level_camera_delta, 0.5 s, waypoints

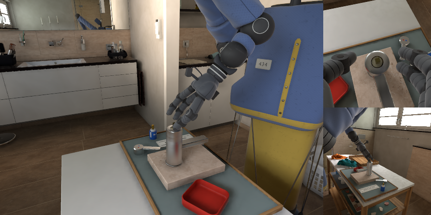R 46 275 624, -64 77 -3, -6 -1 100, 74, tips 0 -49 176, 15 48 178, -15 48 178. Camera 1231, 0 35 94, 100 1 0

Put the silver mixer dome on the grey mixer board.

R500542500500500499483t500509500i500491500m500491500
